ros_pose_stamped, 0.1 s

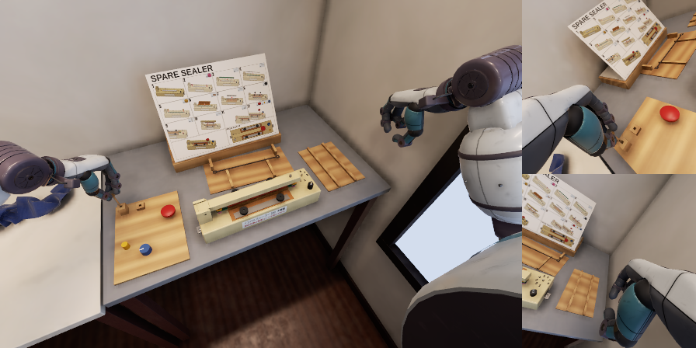R 471 -558 1080, 0 -1 -100, 97 -25 1, 10, tips 24 37 133, 26 80 136, 9 55 92. L 723 198 936, -1 0 -100, -86 50 1, 3, tips 22 -45 153, 34 -68 154, 9 -70 154. Base. Head -24 48. Camera 153 -32 1497, 61 -27 -75, -41 -91 0
right_pose: {position: {x: 0.4712, y: -0.5577, z: 1.0804}, orientation: {x: 0.791, y: 0.612, z: -0.001, w: 0.005}}
right_gripper: {position: 0.0101}
right_thumb: {thumb_x: 0.0243, thumb_y: 0.0369, thumb_z: 0.1334}
right_index: {index_x: 0.0260, index_y: 0.0802, index_z: 0.1358}
right_middle: {middle_x: 0.0089, middle_y: 0.0547, middle_z: 0.0924}
left_pose: {position: {x: 0.7231, y: 0.1983, z: 0.9365}, orientation: {x: 0.499, y: -0.867, z: -0.002, w: 0.005}}
left_gripper: {position: 0.0034}
left_thumb: {thumb_x: 0.0216, thumb_y: -0.0449, thumb_z: 0.1527}
left_index: {index_x: 0.0338, index_y: -0.0678, index_z: 0.1542}
left_middle: {middle_x: 0.0087, middle_y: -0.0697, middle_z: 0.1541}
base: {forward: 0.0000, left: 0.0000, turn_left: 0.000}
head: {pan: -0.419, tilt: 0.845}

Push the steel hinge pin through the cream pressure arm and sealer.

right_pose: {position: {x: 0.4714, y: -0.5576, z: 1.0803}, orientation: {x: 0.791, y: 0.612, z: -0.001, w: 0.005}}
right_thumb: {thumb_x: 0.0243, thumb_y: 0.0370, thumb_z: 0.1334}
right_index: {index_x: 0.0259, index_y: 0.0802, index_z: 0.1357}
right_middle: {middle_x: 0.0089, middle_y: 0.0547, middle_z: 0.0925}
left_pose: {position: {x: 0.7220, y: 0.1972, z: 0.9440}, orientation: {x: 0.498, y: -0.867, z: -0.002, w: 0.005}}
left_gripper: {position: 0.0000}
left_thumb: {thumb_x: 0.0226, thumb_y: -0.0579, thumb_z: 0.1487}
left_index: {index_x: 0.0320, index_y: -0.0609, index_z: 0.1515}
left_middle: {middle_x: 0.0084, middle_y: -0.0627, middle_z: 0.1511}
base: {forward: 0.0000, left: 0.0001, turn_left: 0.000}
